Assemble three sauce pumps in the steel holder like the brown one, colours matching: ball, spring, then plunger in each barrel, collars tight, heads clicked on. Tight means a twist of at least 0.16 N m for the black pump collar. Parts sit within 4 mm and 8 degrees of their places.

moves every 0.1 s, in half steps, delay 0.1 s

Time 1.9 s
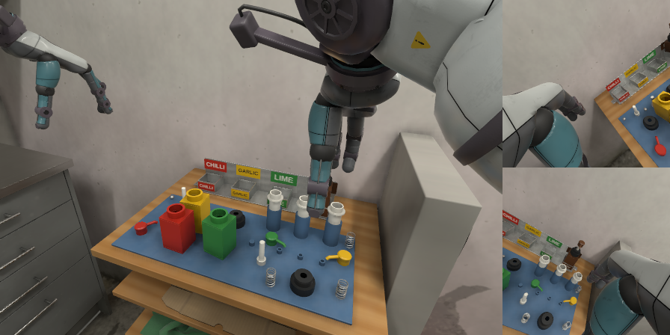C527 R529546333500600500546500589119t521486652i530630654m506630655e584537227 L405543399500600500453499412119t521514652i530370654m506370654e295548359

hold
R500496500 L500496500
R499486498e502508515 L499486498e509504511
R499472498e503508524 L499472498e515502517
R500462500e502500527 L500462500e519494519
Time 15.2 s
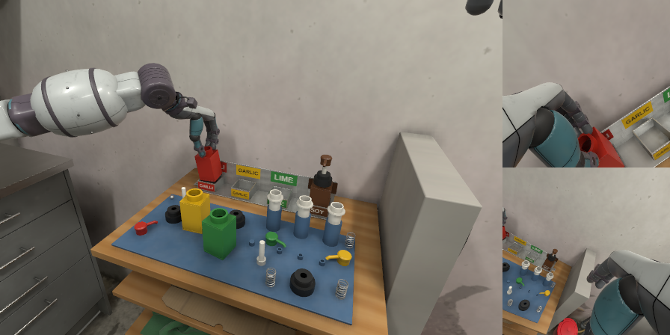C527 R543491301500600501546500589119t521486652i530630654m506630655e582508204 L469583446512599507456512411031t522469653i530419655m506416654e343551378

L493500497
Le496492500
hold
hold
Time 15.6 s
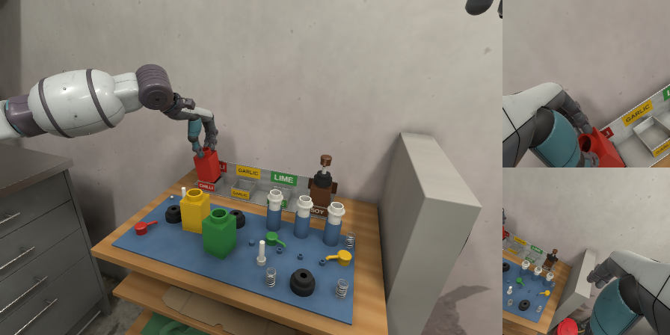C527 R543491301500600501546500589119t521486652i530630654m506630655e582508204 L468583445512599507456512411031t522469653i530419655m506416654e341550378

L500502500
L500504500498500501500
L504510502498500504500
L509514504499500505500
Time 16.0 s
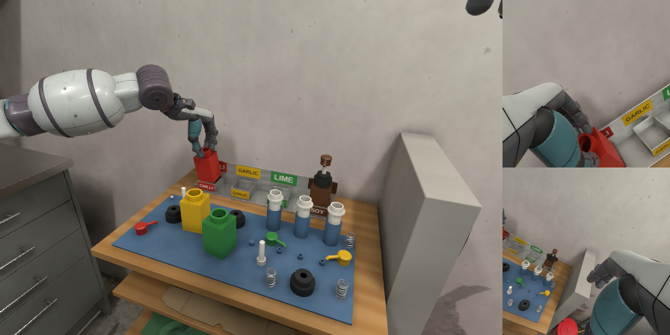C527 R543491301500600501546500589119t521486652i530630654m506630655e582508203 L468584445512599507456512411031t522469653i530419655m506416654e341550378

L508512502498500504500
L503504501
hold
hold
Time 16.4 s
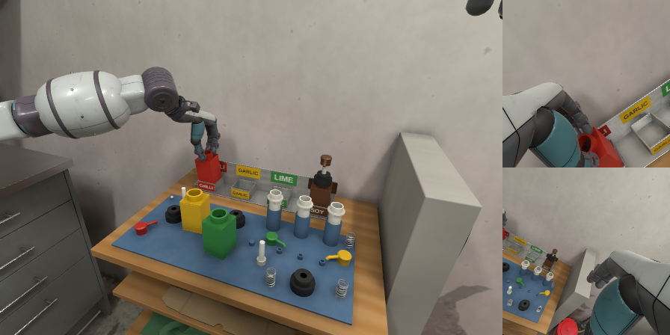C527 R543491301500600501546500589119t521486652i530630654m506630655e582508204 L469586446510599505455509411031t522469653i530419655m506416654e344550378

hold
L507510503497500507500
L512520504494500513500
L516524504494500513500
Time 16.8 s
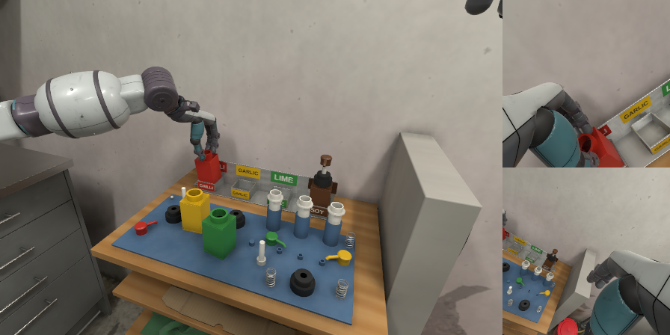C527 R543491301500600501546500589119t521486652i530630654m506630655e582508204 L469586446508600505455508411031t522469653i530419654m506416654e345550379

L512522504495500510500
L508518502495500508500
L504510502499500505500
hold
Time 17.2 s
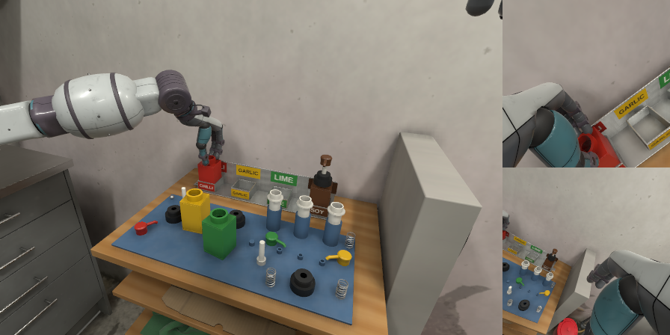C527 R543491301500600500546500589119t521486652i530630654m506630655e582508204 L472591447500600500455501411031t522469653i530419654m506416654e352550380

hold
L500500500
hold
Lt501485497i500509498m500506498
Lt500495499i500503499m500502499
Lt500501500i500499500m500499500
hold
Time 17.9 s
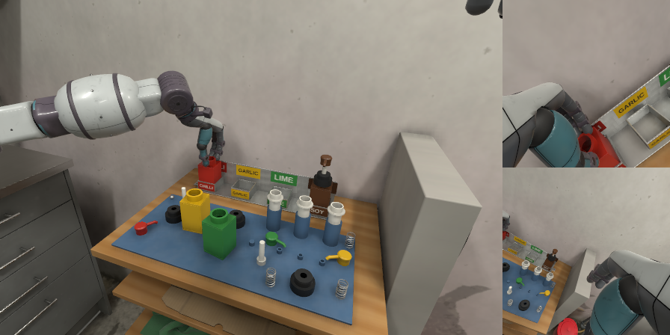C527 R543491301500600501546500589119t521486652i530630654m506630655e582508203 L472591447499600501455500411032t521470653i530418655m506416654e352550380

Li500499500m500499500
Lt500501500m500499500
Lt500503500i500497500m500497500
Lt500506500i499492500m500494500
Lt500504500m500495500
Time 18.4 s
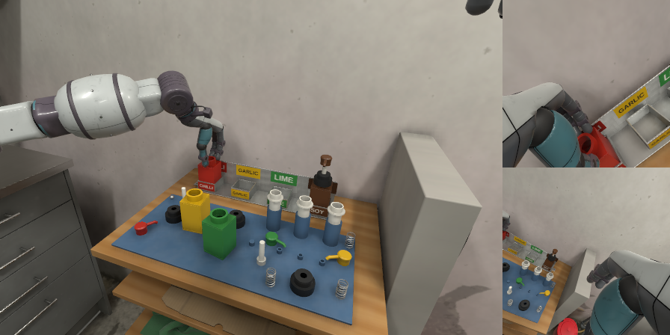C527 R543491301500600501546500589119t521486652i530630654m506630655e582508203 L472591447499600501455500411038t521472653i530415655m506413655e352550380

Lt500501500i500495500m500498500
Li500499500
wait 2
L500476496t500503500i500497500m500497500
L500452484t500505500i500495500m500495500
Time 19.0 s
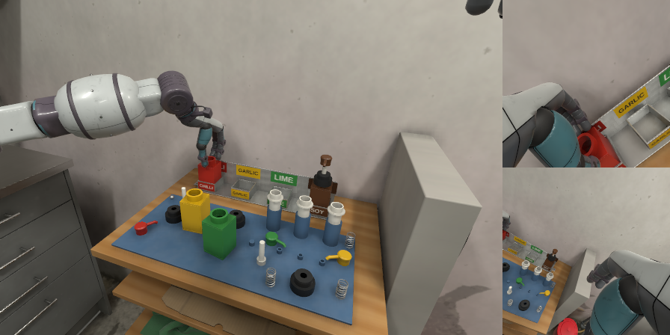C527 R543491301500600501546500589119t521486652i530630654m506630655e582508203 L472591447499600501455500411045t521475653i529409655m506409655e352550380

L499444452500498500500e485476502
L496456416500496500500e474482500
L493470396500494500500e472490496
L493480389498494501500e476496496
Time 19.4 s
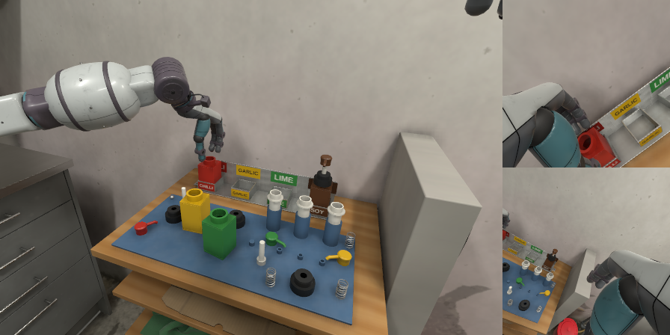C527 R543491301500600501546500589119t521486652i530630654m506630655e582509204 L471582437500600501456501410054t521479653i529405655m505405655e349547380

L493488389498494501500e484502496
L495496388498494501500e486504497
L496502390498494501500e492504498
L495508393e499508498
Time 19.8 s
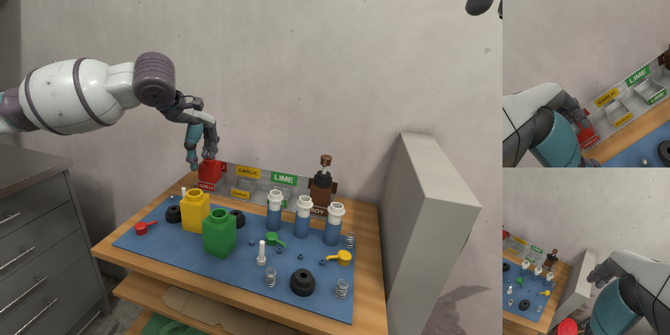C527 R543491301500600501546500589119t521486652i530630654m506630655e582508203 L470579414501600502460502408055t521479653i529404655m505404655e345547379

L494520410497496502500e503514498
L497526434e503514498
L497520464
hold
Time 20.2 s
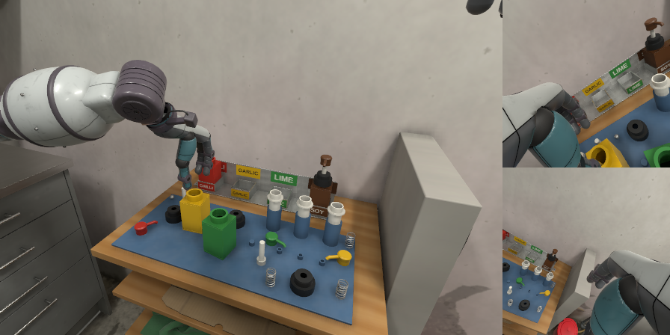C527 R543491301500600501546500589119t521486652i530630654m506630655e582508204 L469582396501600502463502407055t521479653i529404655m505404655e344549379

L500502500
hold
hold
hold
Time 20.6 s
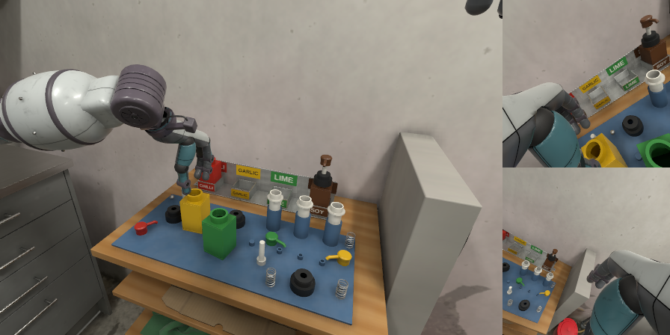C527 R543491301500600501546500589119t521486652i530630654m506630655e582508204 L469583394500600501463501407055t521479653i529404655m505404655e344550379

L500520500500498500500
L499538498
L499542498
L500530500
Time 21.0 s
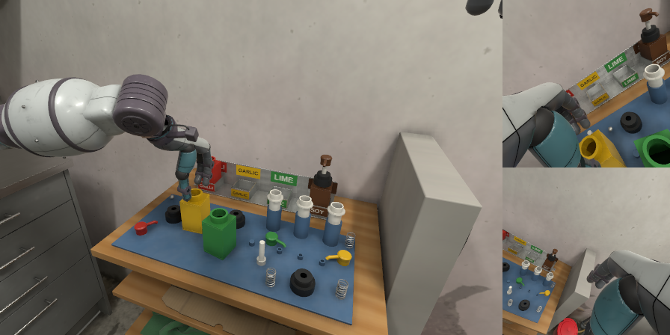C527 R543491301500600501546500589119t521486652i530630654m506630655e582508204 L468588394500600501464500407055t521479653i529404655m505404655e344552378

L500518500
hold
L500500500
hold
Lt500496500i500502500m500502500
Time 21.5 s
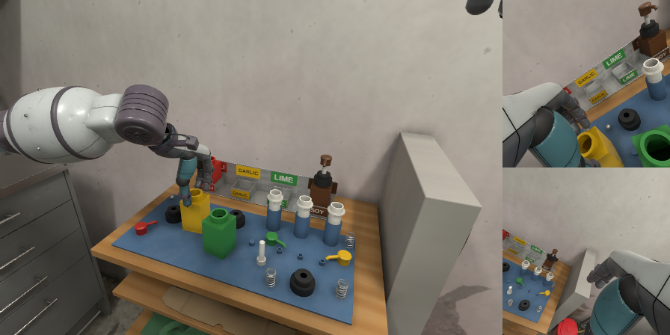C527 R543491301500600501546500589119t521486652i530630654m506630655e582508204 L468591394500600501464501407055t521479653i529404655m505404655e344554377

Lt500493500i500505500m500505500
Li500505500m500505500
Lt500495500i500506500m500505500
Lt500496500i500506500m500505500
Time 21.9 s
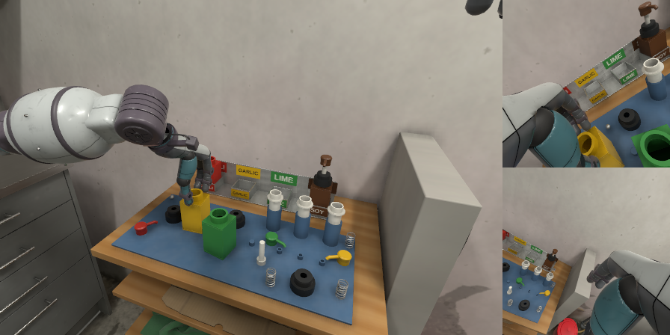C527 R543491301500600501546500589119t521486652i530630654m506630655e582508204 L468591394500600501464501407044t521473653i529409655m506409655e344554377

Lt500496500i500506500m500505500
Lt500496500i500506500m500505500
Lt500501500i500501500m500505500
Lm500505500
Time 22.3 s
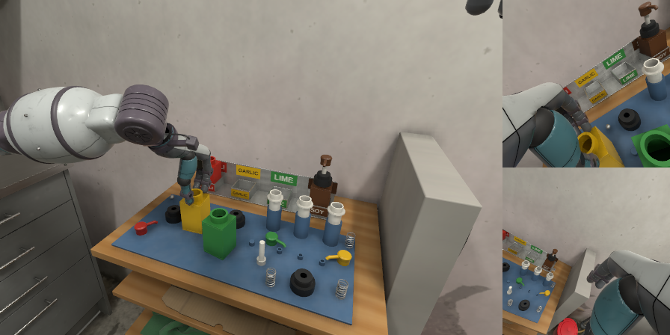C527 R543491301500600501546500589119t521486652i530630654m506630655e582508204 L468591394500600501464501407036t521471654i529414655m506415655e344554377

Lt500495499i500505499m500501499
Lt501485497i500510498m500502499
Lt501482496i500511497m500503498
Lt501485497i500509498
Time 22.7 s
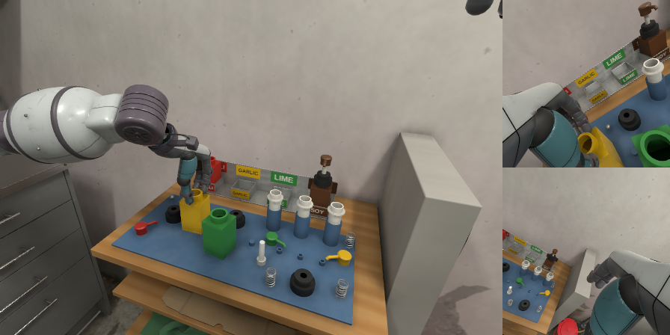C527 R543491301500600501546500589119t521486652i530630654m506630655e582508204 L468591394500600501464501407033t521469653i530416655m505416655e344554377

Li500509498m501505498
hold
hold
L501474502
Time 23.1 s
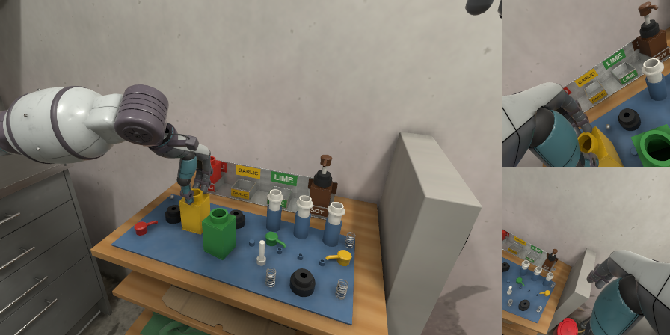C527 R543491301500600501546500589119t521486652i530630654m506630655e582508204 L468591394500600501464501407033t521469653i530417655m506416654e343554377

L501444502e508470509
L505412504t502484497i500510498e513454513
L507398507e516450514
L514388519501502497500t502483496i499511497m500506498e524450513
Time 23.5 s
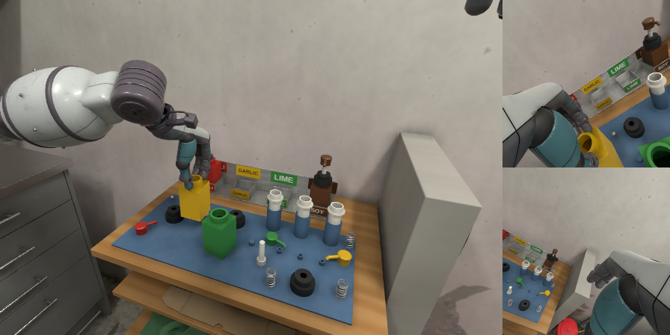C527 R543491301500600501546500589119t521486652i530630654m506630655e582509204 L469578395500600501464501407032t521469653i530417655m506416654e345549379

L523396533502504496500t502481495i499512496m500507498e528454511
L539428556503504493500t502480495i499513496e534470510
L551462576505504492500e533486508
L557510585504506491500e535512504
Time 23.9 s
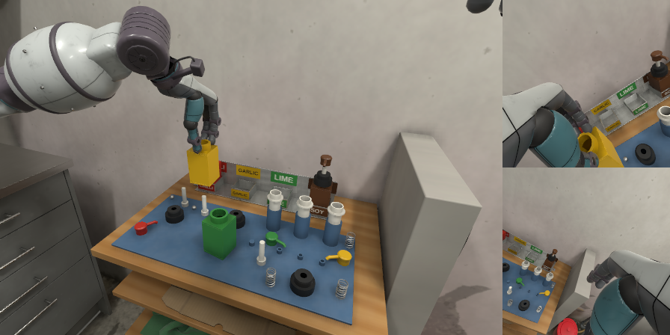C527 R543491301500600501546500589119t521486652i530630654m506630655e582508203 L475559403504600502462503408032t521469653i530417654m506416654e350540381

L556536588505506490500e529522501
L554560584504504491500e528530499
L549568580505504492500
L548568574505502492500
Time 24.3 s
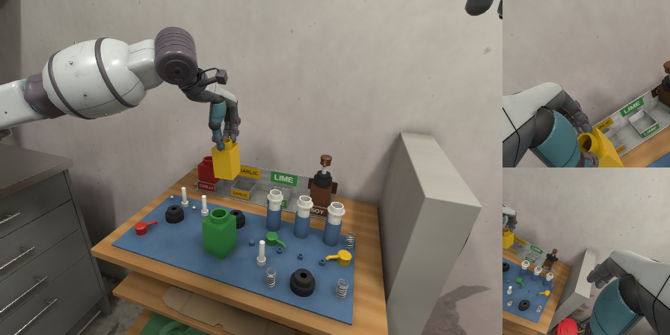C527 R543491301500600501546500589119t521486652i530630654m506630655e582508204 L487567421509600503458507409032t521469653i530417654m506416654e358543382

L544564569506502494500
L537554553
L525540537502500496500
L510522517
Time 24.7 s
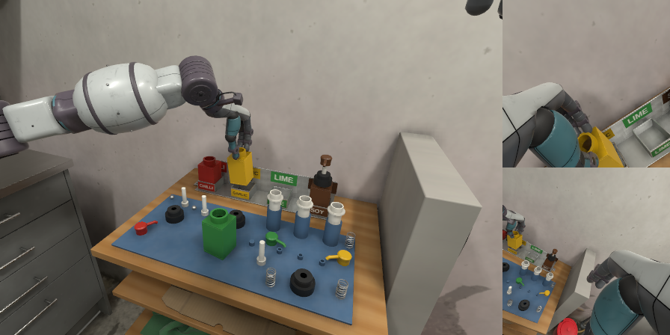C527 R543491301500600501546500589119t521486652i530630654m506630655e582508204 L496579434511599505457509410032t521469653i530417654m506416654e366549382

hold
hold
hold
L501506497501494497500
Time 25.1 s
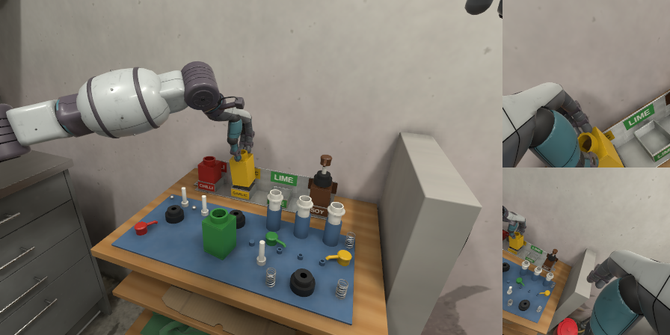C527 R543491301500600501546500589119t521486652i530630654m506630655e582508204 L497581435513599505458510410032t521469653i530417654m506416654e367551381

L501508497502490496500e497502499
L499510498
L498506501
L497508499
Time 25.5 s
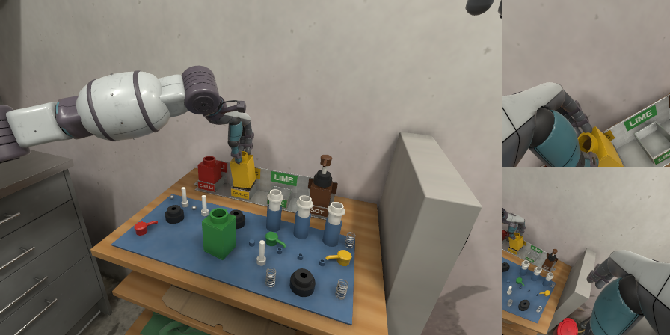C527 R543491301500600501546500589119t521486652i530630654m506630655e582508203 L497582435514599507462512408032t521469653i530417654m506416654e366551381

L499506498
L496504498
L493500497t503480495
L493498497
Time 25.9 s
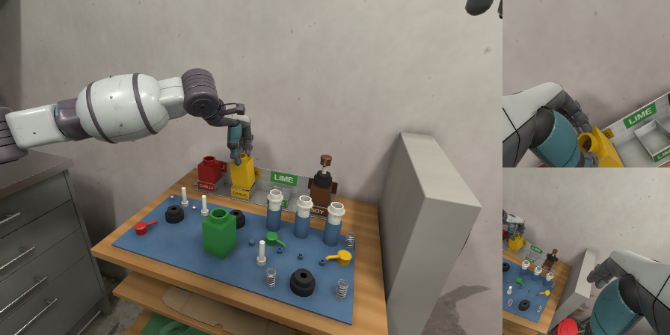C527 R543491301500600501546500589119t521486652i530630654m506630655e582508203 L496583435514599507462512408032t521469653i530417654m506416654e366552381

hold
hold
L500502500498500501500
hold
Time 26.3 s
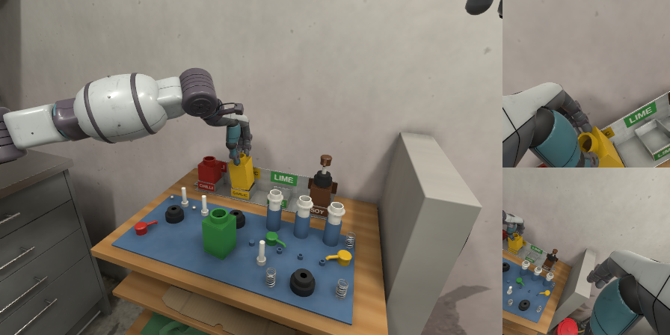C527 R543491301500600501546500589119t521486652i530630654m506630655e582508203 L496583434514599507462512408032t522469653i530417654m506416654e365552381

L500500500
hold
L497502499
L500504500
L504510502498500504500
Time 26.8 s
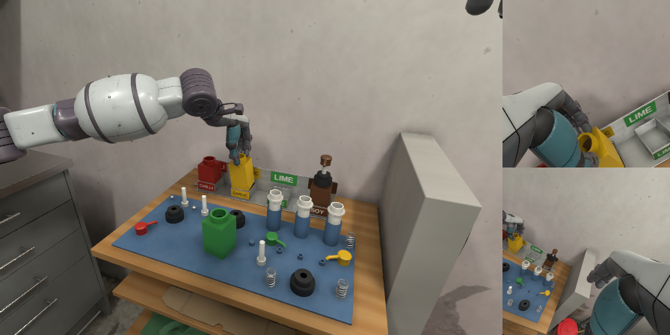C527 R543491301500600501546500589119t521486652i530630654m506630655e582508203 L495584434514599507462511408032t522469653i530417654m506416654e365552381

L508516502497500507500
L507512503
L503504501
hold
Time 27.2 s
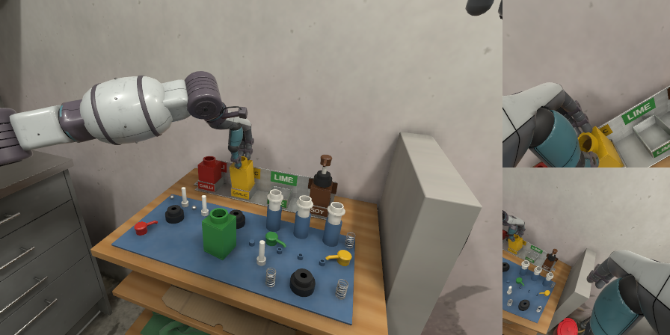C527 R543491301500600501546500589119t521486652i530630654m506630655e582508203 L497586435511599505461509408032t522469653i530417654m506416654e367552381

hold
hold
hold
L508510505497500507500
L514520508493500511500
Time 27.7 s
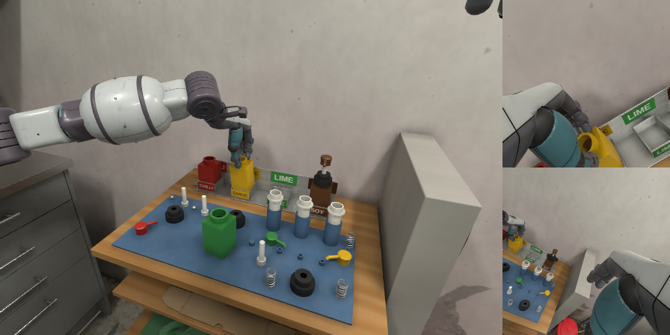C527 R543491301500600501546500589119t521486652i530630654m506630655e582508203 L496586435511599506461509408032t522469653i530417654m506416654e368552381

L516524507492500514500
L512520504493500511500
L508514502497500507500
L504510502499500505500
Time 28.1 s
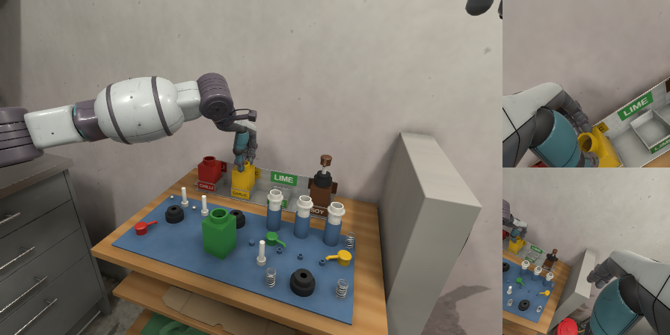C527 R543491301500600501546500589119t521486652i530630654m506630655e582508204 L499590436503600500461502408032t522469653i530417654m506416654e375551381

hold
hold
hold
L500502500t502485497i500509498m500505499
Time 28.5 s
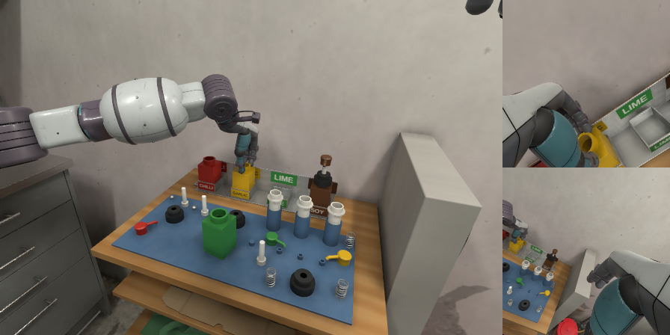C527 R543491301500600501546500589119t521486652i530630654m506630655e582508203 L499592436501600500461500408032t522469653i530417654m506416654e377551381

Lt501495499i500503499m500502499
Lt500501500i500499500m500499500
hold
Lt500501500i500499500m500499500
Li500499500m500499500
Lt500503500i500497500m500497500
Lt500505500i500494500m500495500
Li500493500
Lt500502500i499494500
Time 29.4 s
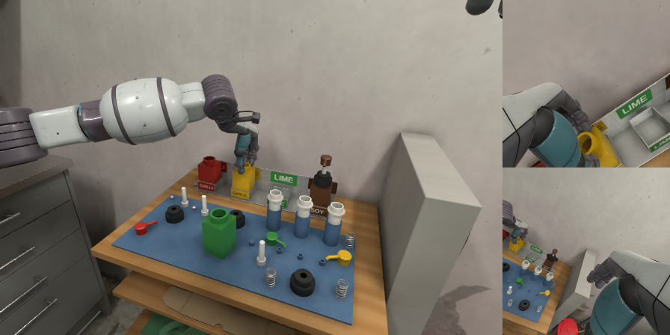C527 R543491301500600501546500589119t521486652i530630654m506630655e582508203 L499592436501600500461500408040t522473653i530413654m506412654e377551381

Li499496500
Li499500500m500498500
Li500502500
hold
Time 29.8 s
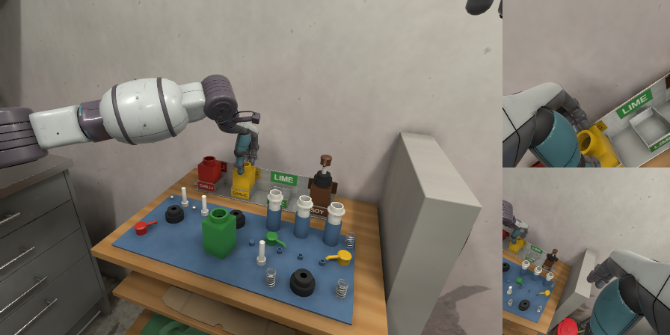C527 R543491301500600501546500589119t521486652i530630654m506630655e582508203 L499592436501600500461500408046t522475653i529408654m506410654e377551381

Lm500499501
L500496500t499502500i500498500m500496501
L500476496t499505500i500495500m500493501e495484503
L497454483e489476505
L489448451500506500500t500503500m500498500e477480505
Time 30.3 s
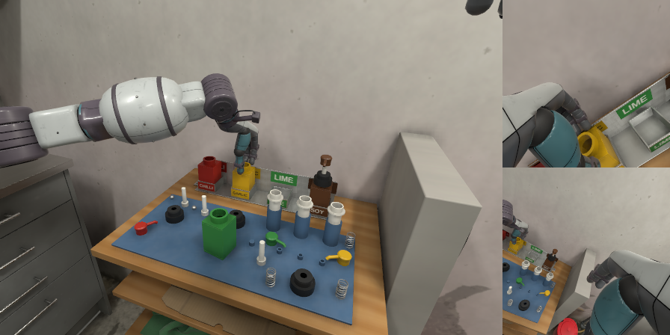C527 R543491301500600501546500589119t521486652i530630654m506630655e582508203 L499590436501600500461500408050t521477653i529407654m506406655e377550381

L482458417500510500500m500501500e462490502
L480472398500514500500e456498501
L478480391500514500500e458500500
L477490390498514501500e464502499
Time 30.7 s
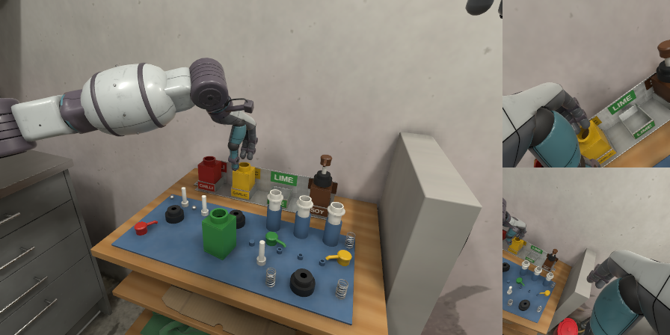C527 R543491301500600501546500589119t521486652i530630654m506630655e582508203 L496581421501600501455502411055t521480653i529404654m506404655e370548382

L477492390497514502500e470504497
L477496390498514504500e475506497
L479500389499514503500e480506498
L477506390498514501500e482508497
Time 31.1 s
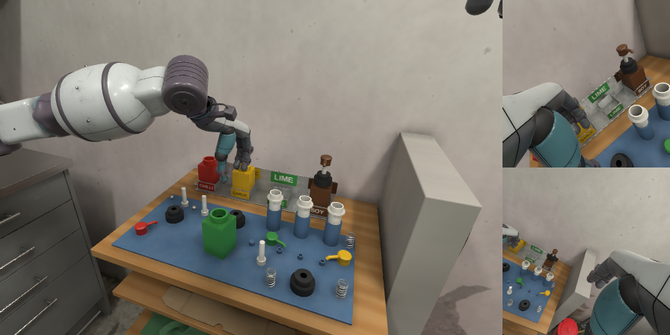C527 R543491301500600501546500589119t521486652i530630654m506630655e582508203 L491579398501600501446502416055t521480653i529404654m506404655e362549381

L478512394497512502500e486510497
L484520412497510502500e491512496
L487526433498508501500
L493520465498506501500
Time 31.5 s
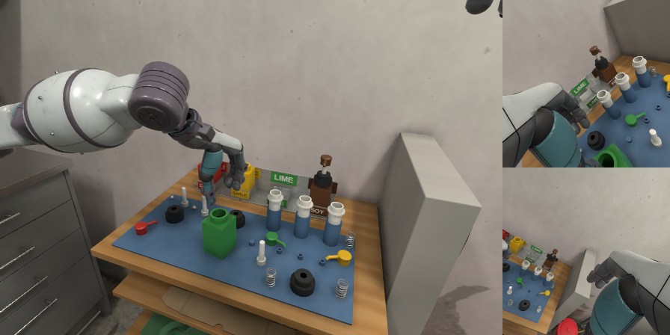C527 R543491301500600501546500589119t521486652i530630654m506630655e582508203 L487581377501600501439502421055t521480653i529404654m506404655e359551381

L497508488
hold
hold
L499520498
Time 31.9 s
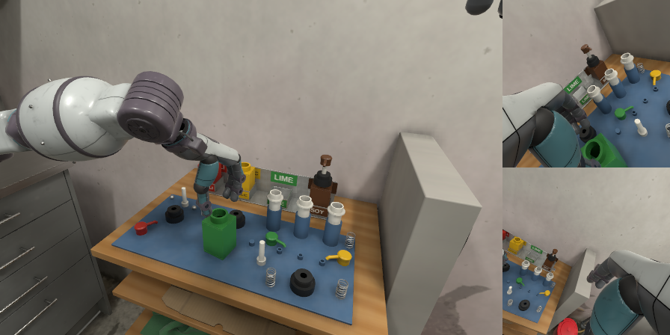C527 R543491301500600501546500589119t521486652i530630654m506630655e582508203 L486583372501600501437501422055t521480653i529404654m506404655e358552380

L500536496499500503500
L498542497
L500530500
L500518500
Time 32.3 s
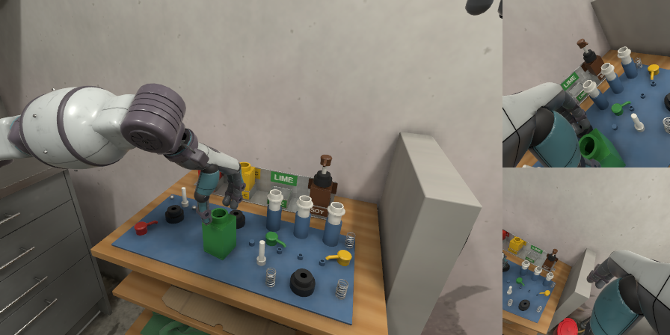C527 R543491301500600501546500589119t521486652i530630654m506630655e582508203 L486589372499600500437500422055t521480653i529404654m506404655e358555380

hold
hold
Lt500498500i500501501m500503500
Lt500494500i500504501m500506500
Li500505500
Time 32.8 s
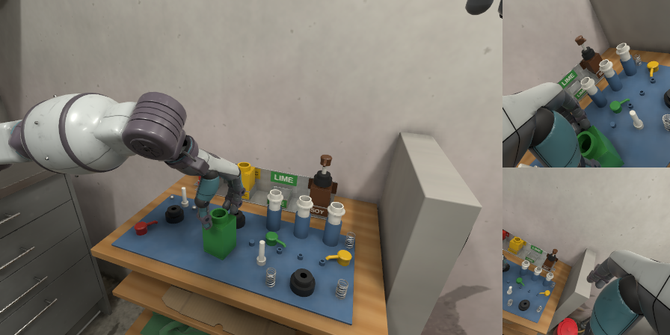C527 R543491301500600501546500589119t521486652i530630654m506630655e582508203 L486591372499600500437500422055t521480653i529404655m506405655e358556379

Lt500495500i500507500m500506500
Lt500495500i500507500m500506500
Li500506500m500506500
Lt500495500i500507500m500500499
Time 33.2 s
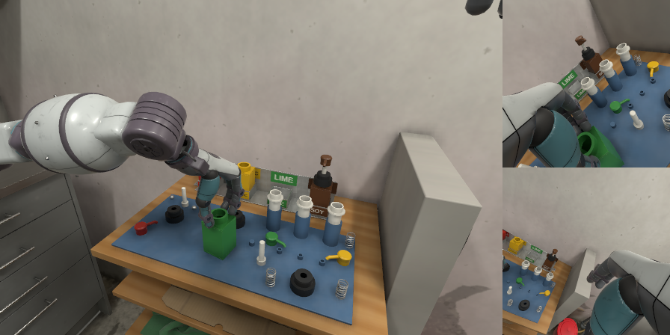C527 R543491301500600501546500589119t521486652i530630654m506630655e582508204 L486591372499600500437500422041t522473654i529412655m506412655e358556379

Lt500499499i500503499m500502499
Lt500491498i500507498m500504498
Lt501484496i500511497m500507498
Lt502479495i500514496m500508497
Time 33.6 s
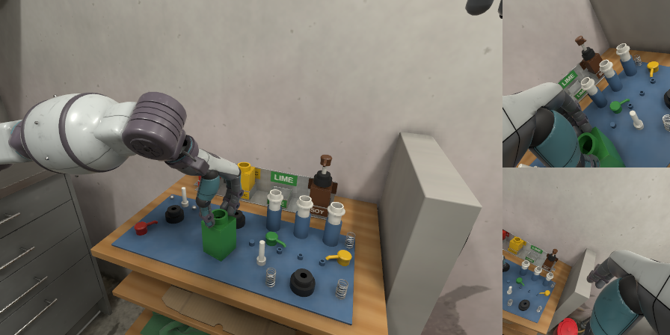C527 R543491301500600501546500589119t521486652i530630654m506630655e582508203 L486591372499600500437500422038t521473653i529415655m506413655e358556379

Lm501508498
Lt502485497i500511497
Lt501489498i500507498m500504499
hold
L500496500m500503499
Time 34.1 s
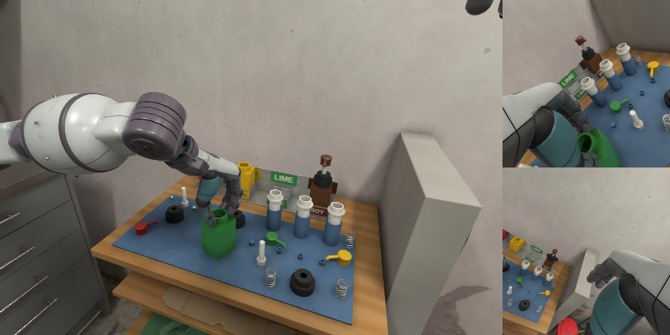C527 R543491301500600501546500589119t521486652i530630654m506630655e582508203 L486591372499600500437500422033t521469653i530418654m506416654e358556379

L501476502
L506452506e508470509
L515428521501498497500t501487497i500508498m500504499e516460511
L527418537501494495500e526458512
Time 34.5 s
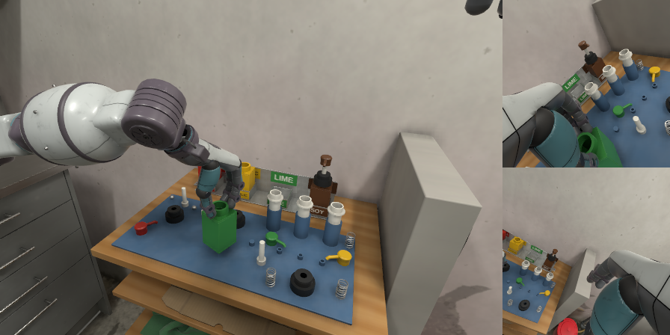C527 R543491301500600501546500589119t521486652i530630654m506630655e582508204 L486584373500600501437500422033t521469653i530417654m506416654e358554380

L538418552501492495500t502485497i499509498
L547424562501492495500t502483496i499511497m500505498
L551434572503492493500m500506498
L556444576502492492500t502481496i500513497m501507499e543472504
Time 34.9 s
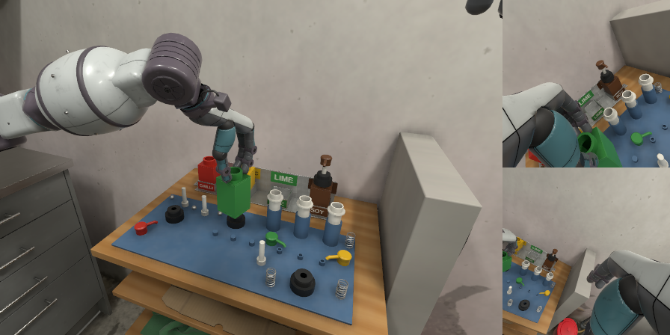C527 R543491301500600501546500589119t521486652i530630654m506630655e582509204 L495568384504600501442503419032t521469653i530417654m505415654e365546382

L558458579502492492500e546476502
L560472583505490492500e549484500
L562496586505490492500e551496499
L563514588505492492500e549504496
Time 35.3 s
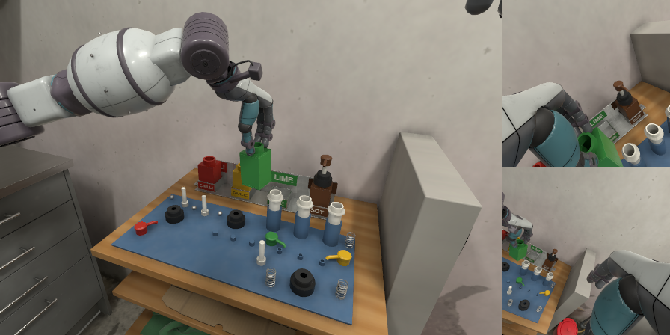C527 R543491301500600501546500589119t521486652i530630654m506630655e582508203 L508560401508600503447507415032t521469653i530418655m506416655e376541383

L560538583505494492500e545518493
L555554574506494494500e541524491
L542574561e534534491
L535574549502496496500e527534491
